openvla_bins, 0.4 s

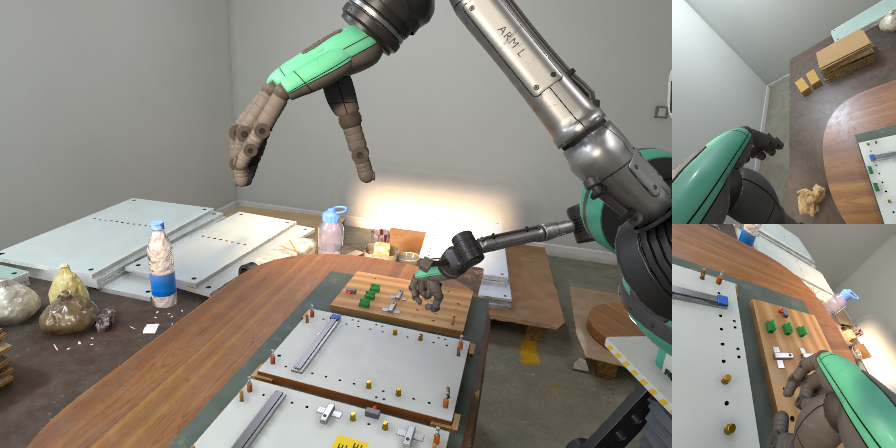R 219 209 1259, -3 94 33, -50 -30 81, 8, tips 17 30 106, 18 63 108, 7 43 74, -10 40 66, -21 40 59. L -29 -53 498, -2 94 33, 100 0 5, 96, tips 15 12 123, 21 -106 124, 4 -106 125, -13 -107 122, -28 -104 102. Base. Camera 884, 2 -94 -33

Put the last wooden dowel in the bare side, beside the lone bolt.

182 137 155 128 155 136 21 128 128 128 128 128 128 128 128 128 128 128 128 128 128 128 128 128 128 128 128 128 255 128 128 128 128 128 128 128 128 128 128 128 128 128 128 128 128 128 128
